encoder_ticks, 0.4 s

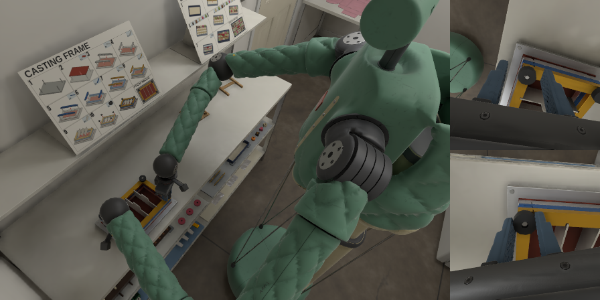R joints 63 13 -100 95 61 -77 -92, 603 157 899, 0 0 -100, 0 100 0, 27. L joints 21 51 -37 105 52 -90 -69, 664 393 932, -1 0 -100, 97 -22 -1, 45. Torso joints 941. Base. Camera 308 741 2027, 10 -62 -78, -95 -29 12
2761,2197,908,3130,2743,1171,998,27,2288,2626,1628,3240,2645,1019,1268,45,941,0,0,2048

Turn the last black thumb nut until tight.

2681,2204,1003,3128,2678,1101,1576,24,2287,2625,1628,3239,2644,1021,1268,45,942,0,0,2048
